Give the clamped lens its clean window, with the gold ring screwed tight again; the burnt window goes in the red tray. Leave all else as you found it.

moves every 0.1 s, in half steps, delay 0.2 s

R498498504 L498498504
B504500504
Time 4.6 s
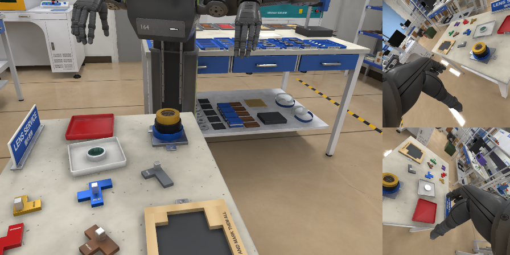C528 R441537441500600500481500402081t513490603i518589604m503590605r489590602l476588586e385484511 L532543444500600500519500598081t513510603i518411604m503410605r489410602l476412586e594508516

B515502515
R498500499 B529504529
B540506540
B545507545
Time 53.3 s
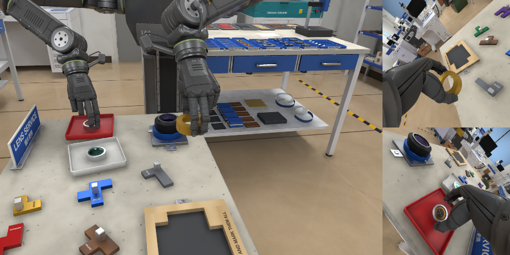C528 R436584423500600499548499412058t513504605i520574606m505574605r491534554l481533548e367511483 L501562373500600500468500595052t512493604i519429606m505429605r491464547l482465543e539505456

R539470404l500500501 Lt503475496
R544492386r500499501
R544504386
R541506396
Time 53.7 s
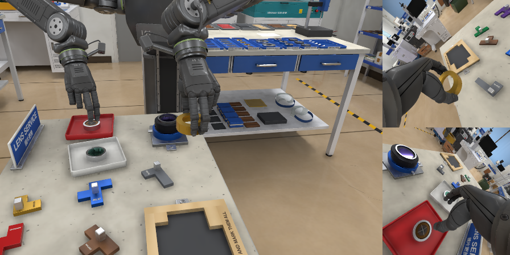C528 R441577408499600501548501412058t513504605i520574606m505574605r491534555l482533549e376507475 L501562373500600500467500595052t513493604i519429606m505429605r491464547l482465543e539505456

R536506413
R527504433
R518502456
R510502476
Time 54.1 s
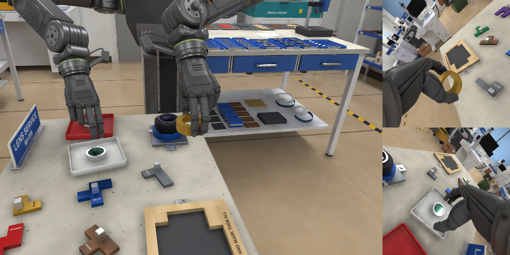C528 R448578392499600501548501412058t513504605i520574606m505574605r491534556l482533550e389510466 L501562373500600500468500595052t513493604i519429606m505429605r491464547l482465543e539505456

hold
hold
hold
hold
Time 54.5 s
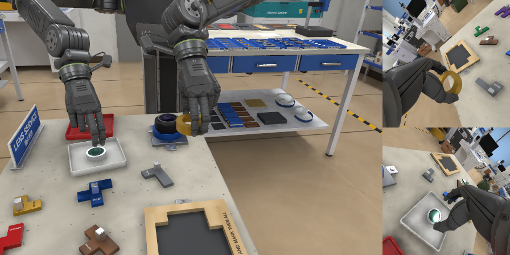C528 R449579389500600500548500412058t513504605i520574606m505574605r491534556l482533550e391512464 L501562373500600500468500595052t513493604i519429606m505429605r491464547l482465543e539505456

hold
hold
R498498504
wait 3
R501516503
R500536504
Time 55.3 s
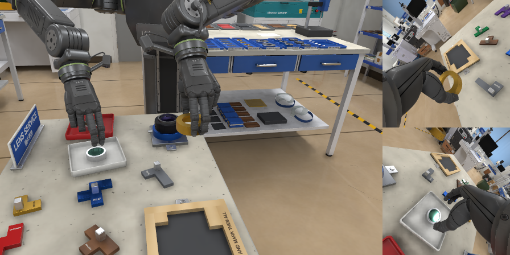C528 R448578389500600500548500412058t513504605i520574606m505574605r491534556l482533550e391512464 L501562373500600500468500595052t513493604i519429606m505429605r491464547l482465543e539505456

R500552504
R498554504e512526492
R499542502
R501526503t500503500i500499500m500497500l501499501
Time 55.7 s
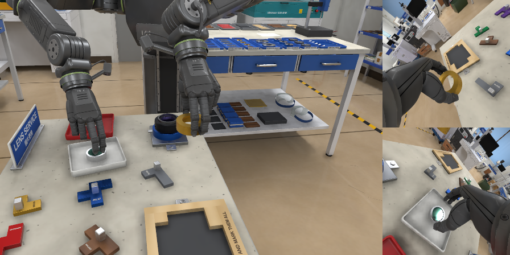C528 R448587389499600500548501412058t513504605i520574606m505574605r491534556l482533550e392515463 L501562373500600500468500595052t513493604i519429606m505429605r491464547l482465543e539505456

R501512503t500508500i500494500m500492500
R500506504t500512500i500490500m500488500
Rt500511500i500490500m501489500
Rt500505500i500491500m501494500
